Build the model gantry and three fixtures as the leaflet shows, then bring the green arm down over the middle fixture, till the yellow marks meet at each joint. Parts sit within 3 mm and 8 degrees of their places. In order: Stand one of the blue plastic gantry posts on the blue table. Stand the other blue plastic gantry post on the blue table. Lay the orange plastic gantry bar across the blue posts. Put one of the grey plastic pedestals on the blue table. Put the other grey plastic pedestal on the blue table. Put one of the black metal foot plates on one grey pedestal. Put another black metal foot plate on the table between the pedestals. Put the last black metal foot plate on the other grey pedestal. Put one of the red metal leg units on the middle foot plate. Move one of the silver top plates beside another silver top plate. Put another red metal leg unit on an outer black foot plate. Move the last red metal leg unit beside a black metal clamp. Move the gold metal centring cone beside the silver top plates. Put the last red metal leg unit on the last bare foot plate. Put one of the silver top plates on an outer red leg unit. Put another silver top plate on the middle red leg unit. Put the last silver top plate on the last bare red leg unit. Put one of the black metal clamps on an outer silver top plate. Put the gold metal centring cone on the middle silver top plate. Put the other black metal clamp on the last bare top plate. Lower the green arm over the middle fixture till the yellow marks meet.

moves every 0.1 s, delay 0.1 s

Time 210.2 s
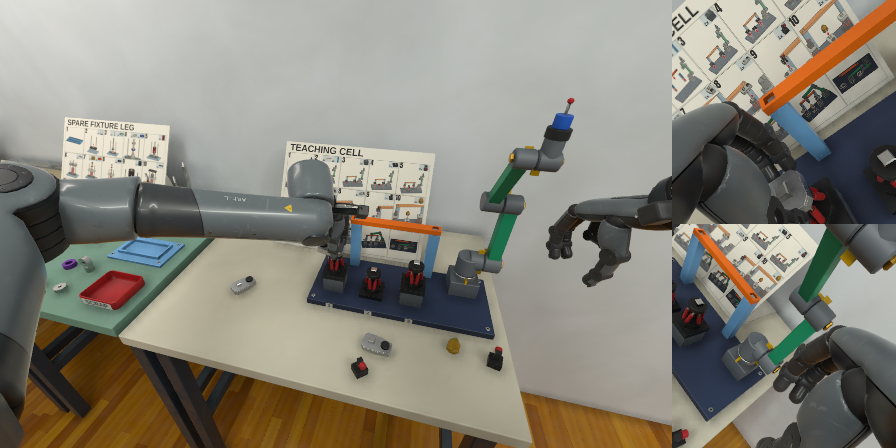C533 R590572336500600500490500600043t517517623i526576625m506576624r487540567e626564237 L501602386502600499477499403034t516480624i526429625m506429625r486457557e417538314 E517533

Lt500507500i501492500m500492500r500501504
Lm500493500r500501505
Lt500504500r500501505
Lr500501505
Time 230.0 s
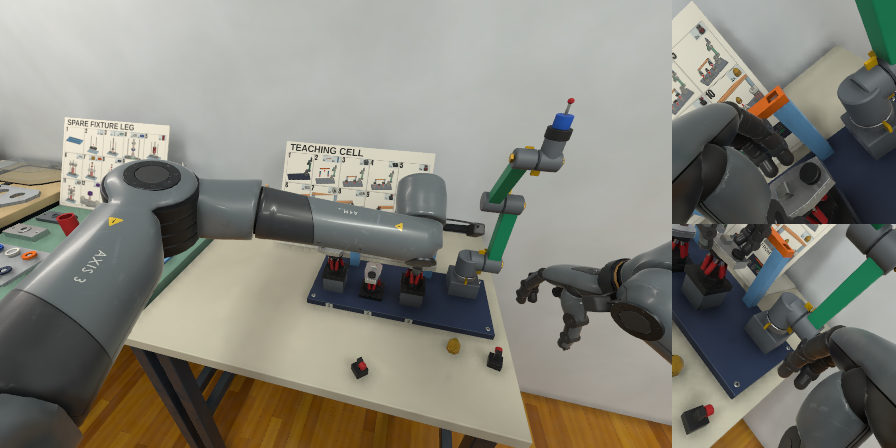C533 R590602336500600500490500599078t517500623i528594625m506594624r487540566e621584231 L544601374501600501474501404046t517485624i526422625m506422625r487460566e449541323 E517533

L486473482500507500500t500492499i500504499m500504499
L476478469500513500500t500502500i500500501m500500501r500500501
R499499500 L469492461500519501500i500499500
L467510458500523501500e449497486
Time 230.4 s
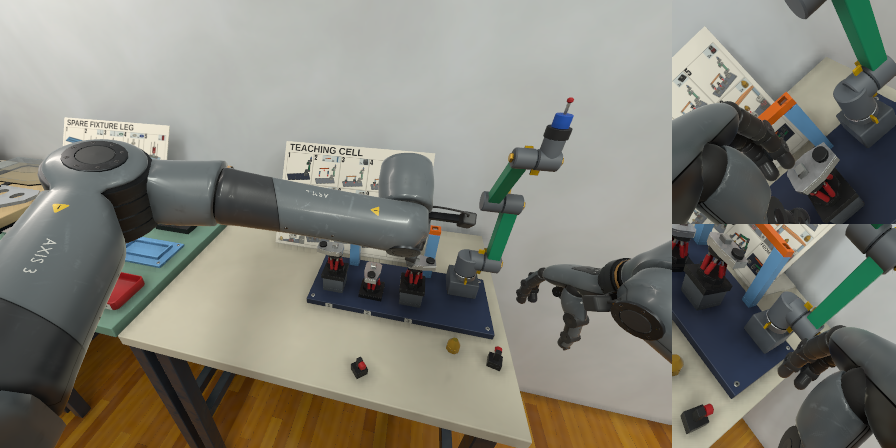C533 R590602336500600500490500599078t517500623i528594625m506594624r487540566e621584231 L537591365501600502461502408038t517479623i526425625m506425625r487460567e439535321 E517533

L469526460499526501500
L472534462499528501500
L472538463499527501500
L473537464499525500500
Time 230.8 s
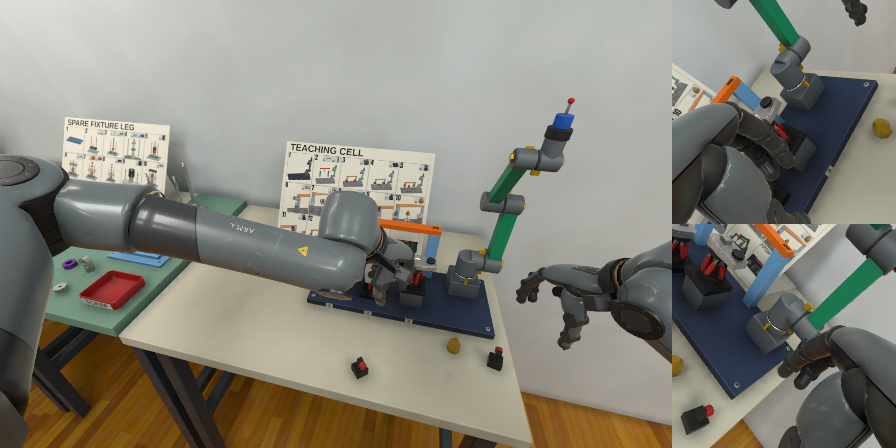C533 R590602336500600500490500599078t517500623i528594625m506594624r487540566e621584231 L524603348500600501429501430041t517482623i526424624m506424625r487460567e419537315 E517533

L475534466499521500500
L479529471499516500500
L484522479499511501500
L490514486499506501500e494500495
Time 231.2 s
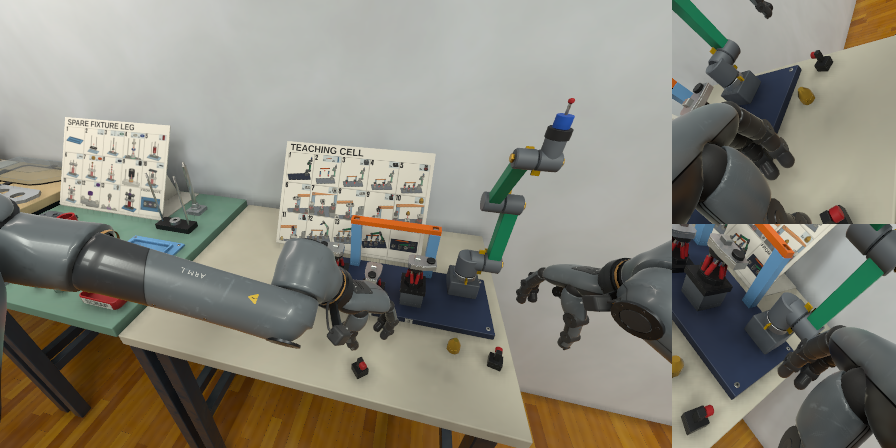C533 R590602336500600500490500599078t517500623i528594625m506594624r487540566e621584232 L514616334501600501412501453041t517482623i526424624m506424625r487460567e407541308 E517533

L495507493
hold
hold
hold
L501509499
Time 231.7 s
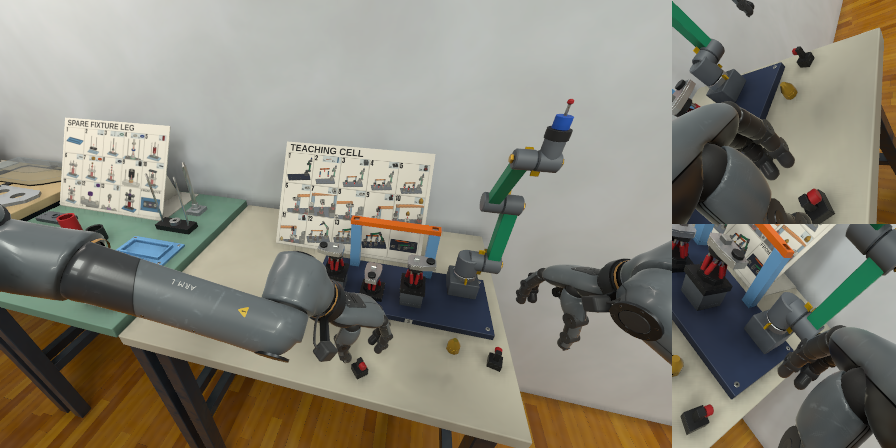C533 R590603336500600500490500599078t517500623i528594625m506594624r487540566e621584231 L512619332500600500410500456041t517482623i526424624m506424625r487460567e405542306 E517533

L501519498
L500524499
L500525500
L500522500
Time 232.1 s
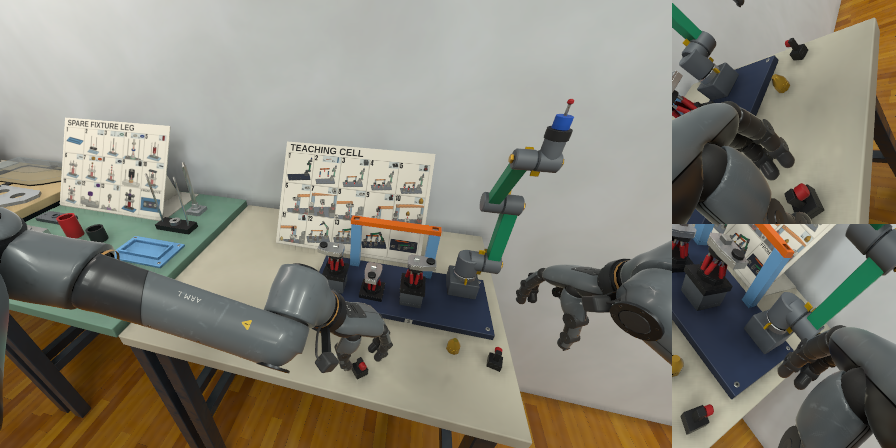C533 R590603336500600500490500599078t517500623i528594625m506594624r487540566e621584231 L512626331500600500410500456041t517482623i526424624m506424625r487460567e406546308 E517533

L500517500
L500509500
hold
L499502500500500500500m500499500
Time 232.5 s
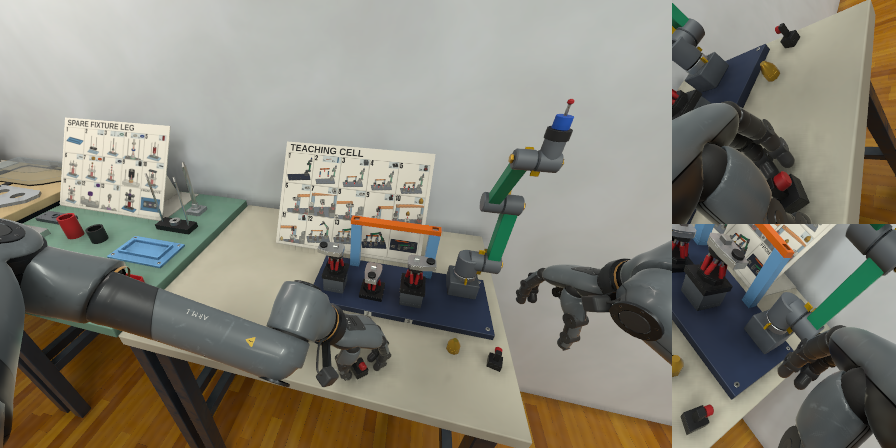C533 R590603336500600500490500599078t517500623i528594625m506594624r487540566e621584231 L512632331500600500410500456041t517482623i526424624m506425625r487460567e407551309 E517533

Lt500500501i500501501
hold
Lt500498500i500502500m500503500
L499503500t500495500i499506500m500505500
Lm500505500
Lt500495500i499506500m500505500
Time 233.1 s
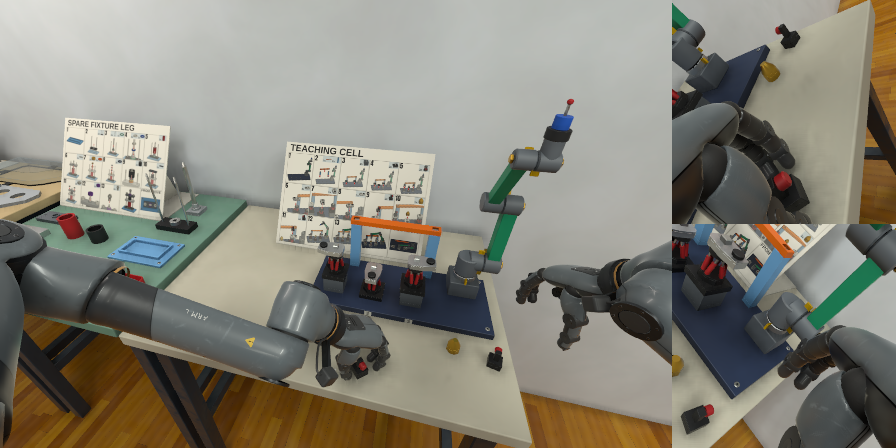C533 R590603336500600500490500599078t517500623i528594625m506594624r487540566e621584232 L512632332500600500410500456038t517482624i526426625m506427625r487460567e407551309 E517533

Lt500495500i499507500m500505500
Lt500495500i499507500m500505500
Lt500494500i499507500m500505500
Lt500494500i499508499m500505500
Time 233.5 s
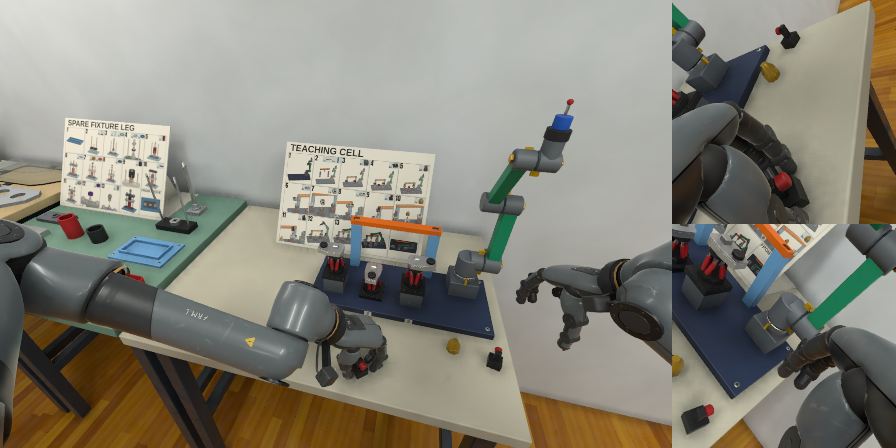C533 R590603336500600500490500599078t517500623i528594625m506594624r487540566e621585232 L513632332500600500410501456027t517477624i525433625m506433625r487460567e407551309 E517533

Lt500494500i499509499m500505500
Lt500498499i500503499m500501500
Lt501484495i499509497m500506497r500500498
Lt503470489i499515494m500513494r500500497
